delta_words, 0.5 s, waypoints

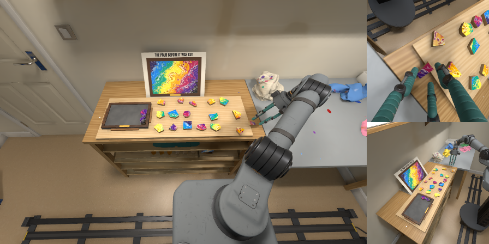R 443 740 544, -49 87 -2, -85 -48 -20, 48. Base. Camera 814, 0 82 58, 100 0 0

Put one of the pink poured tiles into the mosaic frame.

R left 3 up 1 away 1 cw 1 tipright 1 B500503500
